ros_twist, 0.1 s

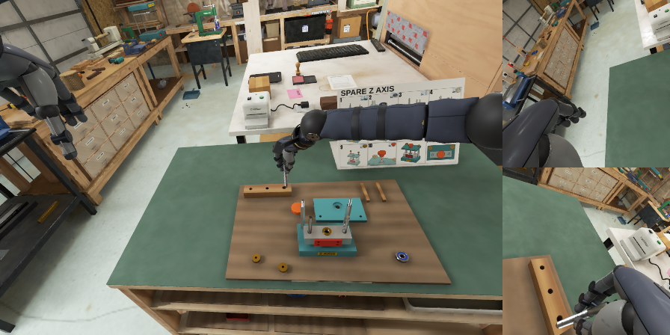R 679 -194 148, 1 0 -100, 99 13 1, 4, tips 16 36 124, 23 54 125, 7 55 126, -10 41 58, -22 41 53. L 584 222 496, 0 0 -100, -100 0 0, 96, tips 15 12 123, 21 -106 124, 4 -106 125, -13 -107 122, -28 -104 102. Base. Camera 188 97 646, 72 -26 -64, -44 -89 -13

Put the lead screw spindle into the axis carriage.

right_twist: {linear: {x: -0.179, y: 0.008, z: 0.109}, angular: {x: -0.01, y: -0.03, z: 0.55}}
right_gripper: {position: 0.000}
right_thumb: {thumb_x: 0.000, thumb_y: 0.000, thumb_z: 0.000}
right_index: {index_x: -0.002, index_y: -0.012, index_z: 0.000}
right_middle: {middle_x: 0.000, middle_y: 0.000, middle_z: 0.000}
right_ring: {ring_x: 0.004, ring_y: 0.008, ring_z: -0.013}
right_little: {little_x: -0.003, little_y: 0.010, little_z: -0.015}
left_twist: {linear: {x: 0.000, y: 0.000, z: 0.000}, angular: {x: 0.00, y: 0.00, z: 0.00}}
left_gripper: {position: 0.096}
left_thumb: {thumb_x: 0.000, thumb_y: 0.000, thumb_z: 0.000}
left_index: {index_x: 0.000, index_y: 0.000, index_z: 0.000}
left_middle: {middle_x: 0.000, middle_y: 0.000, middle_z: 0.000}
left_ring: {ring_x: 0.000, ring_y: 0.000, ring_z: 0.000}
left_little: {little_x: 0.000, little_y: 0.000, little_z: 0.000}
cmd_vel: {linear: {x: 0.000, y: 0.000}, angular: {z: 0.00}}
